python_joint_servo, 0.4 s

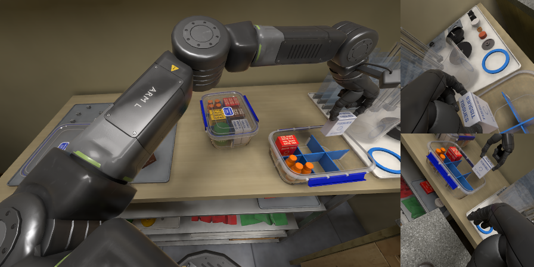R joints 97 76 -76 88 117 -80 -46, 460 -399 1021, 0 0 -100, 50 86 0, 96, tips 15 -12 123, 21 106 124, 4 106 125, -13 107 122, -28 104 102. L joints 112 2 -108 55 113 -49 1, 621 -88 1011, 0 0 -100, -67 74 0, 31, tips 16 -19 125, 15 -87 126, 6 -43 75, -10 -40 67, -21 -39 60. Torso joints 250. Base. Head 34 43. Camera 101 43 1339, 55 41 -73, 55 -83 -5
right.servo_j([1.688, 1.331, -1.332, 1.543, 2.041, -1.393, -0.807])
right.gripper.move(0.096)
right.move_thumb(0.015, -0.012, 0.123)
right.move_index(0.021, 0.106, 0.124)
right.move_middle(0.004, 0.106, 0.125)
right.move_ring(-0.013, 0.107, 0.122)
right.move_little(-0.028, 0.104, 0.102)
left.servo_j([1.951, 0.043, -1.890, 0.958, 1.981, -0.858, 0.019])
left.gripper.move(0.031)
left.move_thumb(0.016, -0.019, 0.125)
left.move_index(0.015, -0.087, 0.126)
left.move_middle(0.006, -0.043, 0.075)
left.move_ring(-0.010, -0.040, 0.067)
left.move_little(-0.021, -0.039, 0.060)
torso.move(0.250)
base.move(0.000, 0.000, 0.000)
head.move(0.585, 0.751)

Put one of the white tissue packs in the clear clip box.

left.servo_j([1.932, 0.060, -1.883, 0.981, 1.966, -0.815, -0.003])
left.gripper.move(0.016)
left.move_thumb(0.016, -0.022, 0.124)
left.move_index(0.015, -0.085, 0.126)
left.move_middle(0.006, -0.044, 0.074)
left.move_ring(-0.010, -0.041, 0.066)
